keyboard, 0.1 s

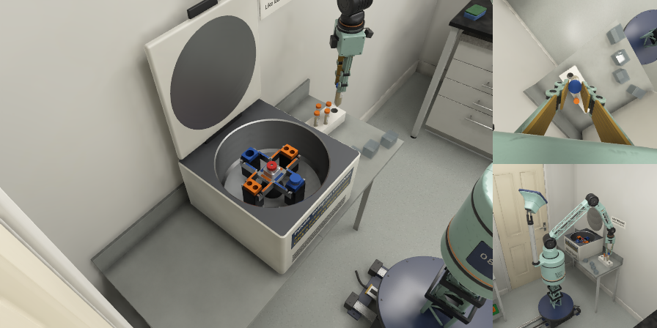R 307 952 1188, 0 100 1, 5 1 -100, 33. Base. Camera 1167, -5 77 64, 100 6 0

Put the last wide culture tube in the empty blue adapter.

> a6 r14 s16 x33
